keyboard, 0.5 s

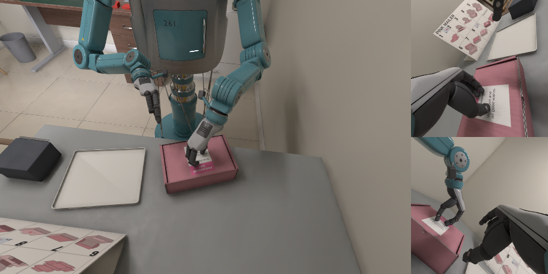R -130 435 429, 24 76 -60, 24 -65 -72, 51, tips 15 2 125, 15 92 126, 6 43 74. L 4 508 340, 1 100 0, 58 0 82, 27, tips 15 -26 124, 21 -68 125, 4 -68 126. Base. Camera 1333, 4 77 63, 100 -5 0

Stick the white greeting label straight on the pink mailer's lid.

R> a39 r10 s9 i3 q4 j3 z6 L> a1 f6 w2 x1
